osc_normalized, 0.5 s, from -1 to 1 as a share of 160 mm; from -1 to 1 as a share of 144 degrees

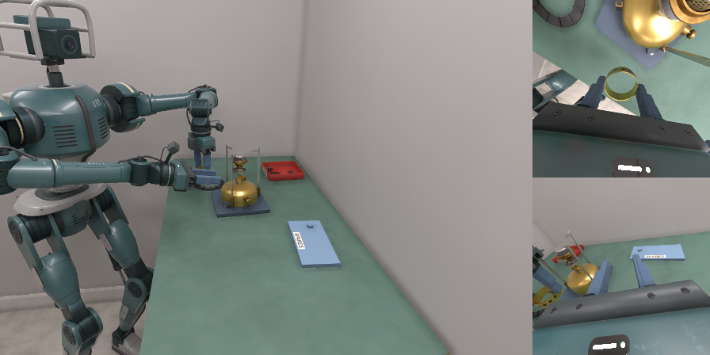R 561 97 203, 58 79 -20, 81 -59 0, 40. L 408 229 154, 0 -1 -100, 92 -39 0, 54. Base. Camera 1136 -637 590, -44 81 -38, 87 49 4

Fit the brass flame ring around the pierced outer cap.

[0.000, 0.000, 0.000, 0.000, 0.000, 0.000, 0.28, 0.375, 0.433, 0.518, 0.000, -0.002, 0.212, 0.20, 0.000, 0.000, 0.000]
